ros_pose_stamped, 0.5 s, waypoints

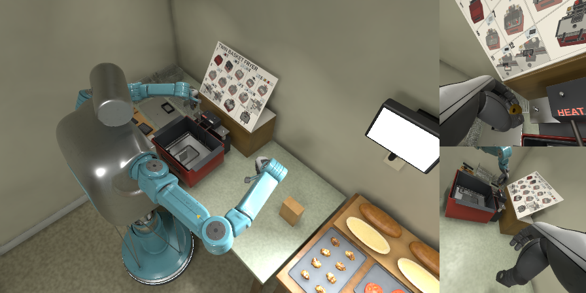R 402 -420 1133, 0 0 -100, 64 76 0, 58, tips 15 10 124, 21 84 125, 4 83 125. L 520 173 1026, -1 2 -100, -82 -58 0, 19, tips 15 -30 124, 21 -64 125, 4 -64 125. Base. Camera -139 -799 2139, 41 47 -78, 75 -66 -1
right_pose: {position: {x: 0.4018, y: -0.4198, z: 1.1329}, orientation: {x: -0.343, y: -0.939, z: -0.002, w: 0.001}}
right_gripper: {position: 0.0584}
right_thumb: {thumb_x: 0.0148, thumb_y: 0.0100, thumb_z: 0.1244}
right_index: {index_x: 0.0209, index_y: 0.0837, index_z: 0.1250}
right_middle: {middle_x: 0.0037, middle_y: 0.0831, middle_z: 0.1252}
left_pose: {position: {x: 0.5198, y: 0.1730, z: 1.0258}, orientation: {x: -0.888, y: 0.460, z: 0.009, w: 0.005}}
left_gripper: {position: 0.0188}
left_thumb: {thumb_x: 0.0154, thumb_y: -0.0303, thumb_z: 0.1240}
left_index: {index_x: 0.0214, index_y: -0.0639, index_z: 0.1250}
left_middle: {middle_x: 0.0035, middle_y: -0.0643, middle_z: 0.1250}
base: {forward: 0.0000, left: 0.0000, turn_left: 0.000}

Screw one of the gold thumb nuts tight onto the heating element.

right_pose: {position: {x: 0.4017, y: -0.4198, z: 1.1328}, orientation: {x: -0.343, y: -0.939, z: -0.002, w: 0.001}}
right_gripper: {position: 0.0586}
right_thumb: {thumb_x: 0.0147, thumb_y: 0.0098, thumb_z: 0.1241}
right_index: {index_x: 0.0210, index_y: 0.0835, index_z: 0.1250}
right_middle: {middle_x: 0.0037, middle_y: 0.0829, middle_z: 0.1252}
left_pose: {position: {x: 0.5362, y: 0.1464, z: 1.0236}, orientation: {x: -0.880, y: 0.476, z: 0.005, w: 0.004}}
left_gripper: {position: 0.0038}
left_thumb: {thumb_x: 0.0166, thumb_y: -0.0489, thumb_z: 0.1181}
left_index: {index_x: 0.0210, index_y: -0.0523, index_z: 0.1212}
left_middle: {middle_x: 0.0041, middle_y: -0.0578, middle_z: 0.1224}
base: {forward: -0.0002, left: -0.0001, turn_left: 0.000}
